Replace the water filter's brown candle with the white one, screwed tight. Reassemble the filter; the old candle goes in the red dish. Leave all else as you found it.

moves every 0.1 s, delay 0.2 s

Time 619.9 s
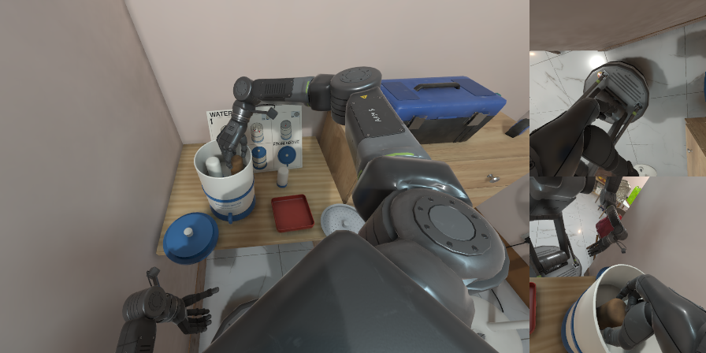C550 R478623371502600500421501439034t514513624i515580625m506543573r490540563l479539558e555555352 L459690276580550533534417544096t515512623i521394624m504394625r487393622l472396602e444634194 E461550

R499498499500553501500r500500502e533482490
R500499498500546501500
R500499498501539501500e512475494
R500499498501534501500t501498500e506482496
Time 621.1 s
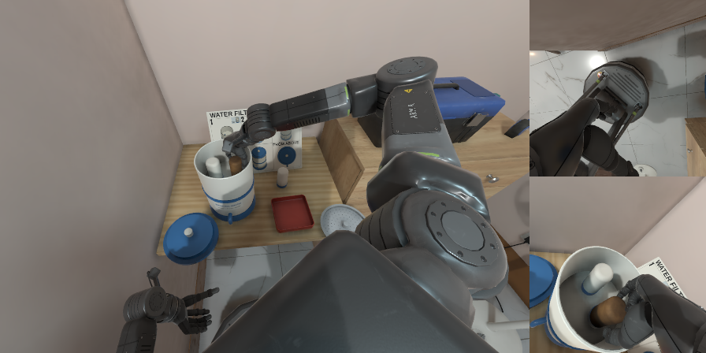C550 R478624371501600499435501576034t515514625i515581625m506544574r490540565l478539560e569550349 L459691276580550533534417544096t515512623i521394624m504394625r487393622l472396602e444634194 E461550

R498499499501559500500 Le500503500
R499499499500560499500
R499497499500561499500i501501500
R499500499500561499500
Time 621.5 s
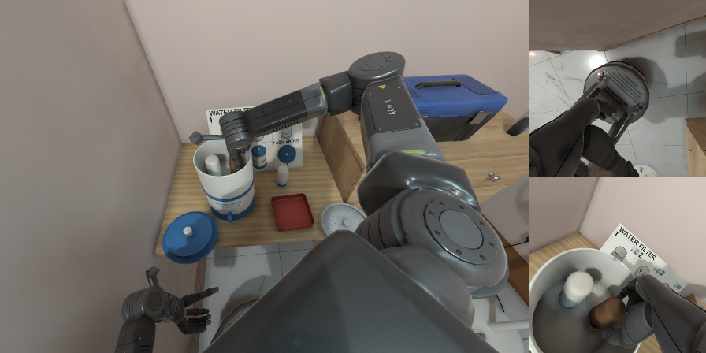C550 R478622372499600500503500600032t515514625i514579625m506544574r490540565l478539560e552549353 L459689276580550533534417544096t515512623i521394624m504394625r487393622l472396602e444634194 E461550

R500500499500561499500m500500501r500500501
R500500498500560499500e455507498
R500500498499560499500e455494495 Le500500500
R499499498500560499500e456483492
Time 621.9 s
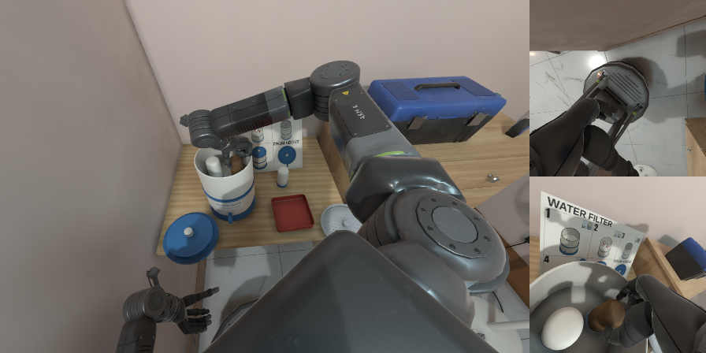C550 R478622371500600500573500569033t515514625i515580625m506543574r490540566l478539560e535553353 L460689276580550533534417544096t515512623i521394624m504394625r487393622l472396602e444634194 E461550

R499496499500554500500e465482492 Le501495500
R499499499500535500500e479491495
hold
hold
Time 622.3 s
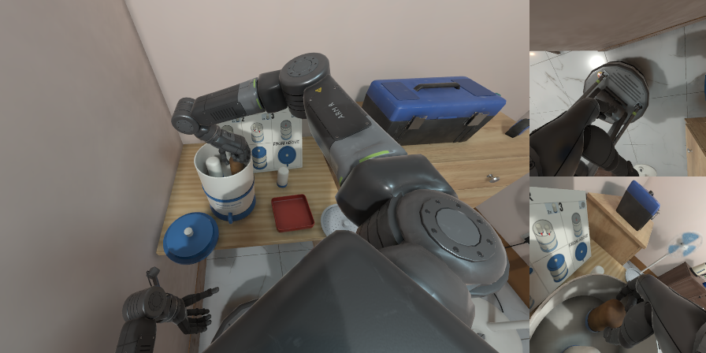C550 R478622371500600500600500507033t515514625i515580625m506544574r490540566l478539560e523548350 L460690276580550533533417544096t515512623i521394624m504394625r487393622l472396602e444634194 E461550

R501498499500500500500
Rt500501500i500499500
Rt500505500i500495500
R500499499500499500500t500501500
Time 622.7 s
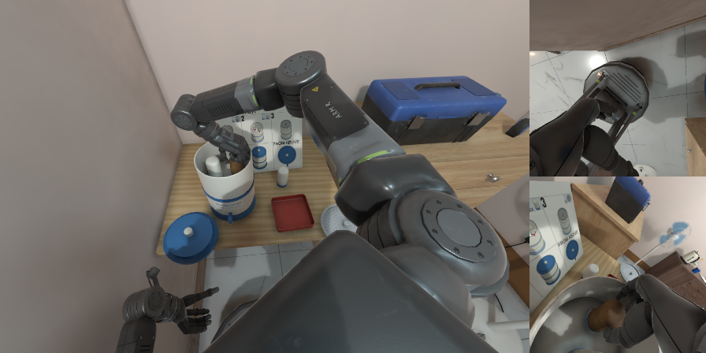C550 R478622371500600500600500506033t515514625i515580625m506544574r490540566l478539560e522548350 L460689276580550533534417544096t515512623i521394624m504394625r487393622l472396602e444634194 E461550

R500499499500498500500i500495500
Ri500495500
R501499499500498500500i500495500
R501499499500498500500t500504499i500497499
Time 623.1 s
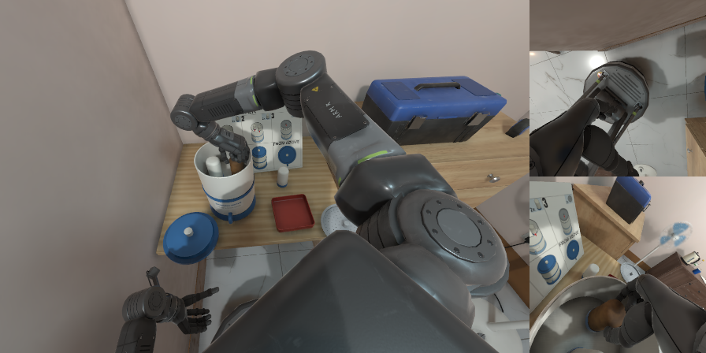C550 R478622371500600500600500508030t515514625i515574626m506544574r490540566l478539560e522548350 L460690276580550533534417544096t515512623i521394624m504394625r487393622l472396602e444634194 E461550

R500499499500493500500t501511498i501492498m500500497r500501498l501500498
R500499499500487500500t501517497i502487497r500500497
R500499499500472500500t501517497i502486497m500500497r500500497l501500497
R500498500500457500500i501484497m500500497r500500497e518484502
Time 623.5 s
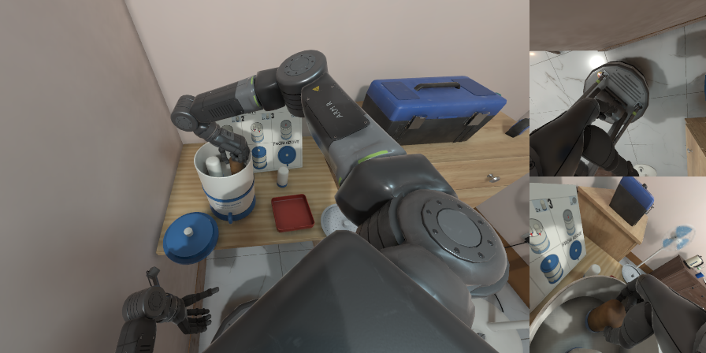C550 R478622371500600499599500516027t516516624i515573625m506544572r490540564l479539558e523548350 L460690276580550533534417544096t515512623i521394624m504394625r487393622l472396602e444634194 E461550

R500498500500445501500t500516498i501484497m500500497r500500497l501500497
R500498499500441501500m500500497r500500497
R500498499500440501500m500500497r500500497l500500498e540487503
R500499498500441500500m500500497r500500497l500500498
